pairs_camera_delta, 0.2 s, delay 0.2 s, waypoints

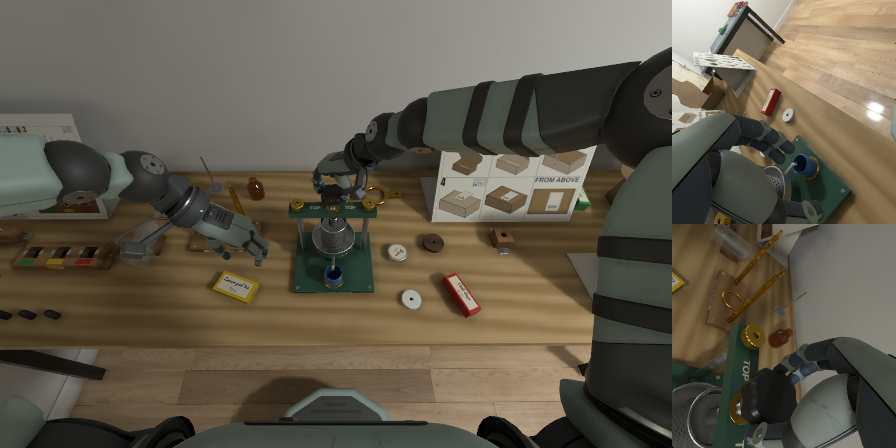R -7 -66 601, 0 59 81, -83 -45 33, 46, tips 12 10 105, 21 69 106, 5 69 105, -8 34 50. L -168 59 507, 0 59 81, -100 -8 6, 46, tips 12 -10 104, 20 -68 105, 5 -69 105, -8 -34 55. Base. Head 0 54. Camera 696, 0 -59 -81

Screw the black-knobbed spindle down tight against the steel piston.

R: position x=+0 y=+0 z=+1 rotation rx=-0.1 ry=+15.8 rz=+21.9 grip=-14 thumb thumb_x=+3 thumb_y=+12 thumb_z=-1 index index_x=-1 index_y=-8 index_z=-1 middle middle_x=+0 middle_y=-7 middle_z=-1 ring ring_x=+0 ring_y=+0 ring_z=-2 | L: position x=+0 y=+0 z=+0 rotation rx=+0.3 ry=+0.0 rz=+0.1 grip=-1 thumb thumb_x=+0 thumb_y=+0 thumb_z=+0 index index_x=+0 index_y=+0 index_z=+0 middle middle_x=+0 middle_y=+1 middle_z=+0 ring ring_x=+0 ring_y=+0 ring_z=+0 | base forward=+0 left=+0 turn_left=+0.0 | head pan=+0.1 tilt=-0.2
